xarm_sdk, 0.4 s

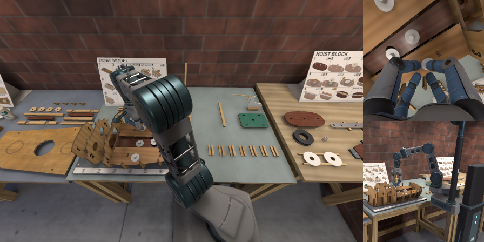R 447 363 97, 2 -2 -100, 98 21 2, 21, tips 0 -20 157, 20 0 157, 0 20 158, -20 0 158. Base. Head 0 52. Camera 16 164 665, 62 0 -78, 0 -100 0
arm.set_servo_cartesian([447.0, 362.9, 97.3, 178.9, 1.2, 101.8])
arm.set_gripper_position(110)
arm.move_thumb(0.0, -19.9, 157.5)
arm.move_index(20.0, 0.0, 157.3)
arm.move_middle(0.0, 19.7, 157.6)
arm.move_ring(-20.1, 0.0, 157.7)
base.move(0.0, 0.0, 0.0)
head.move(0.0, 51.5)

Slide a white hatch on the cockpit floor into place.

arm.set_servo_cartesian([413.3, 330.3, 105.6, 178.1, 1.9, 118.3])
arm.set_gripper_position(107)
arm.move_thumb(0.0, -20.1, 157.6)
arm.move_index(20.1, 0.0, 157.3)
arm.move_middle(0.0, 19.6, 157.6)
arm.move_ring(-20.0, 0.0, 157.8)
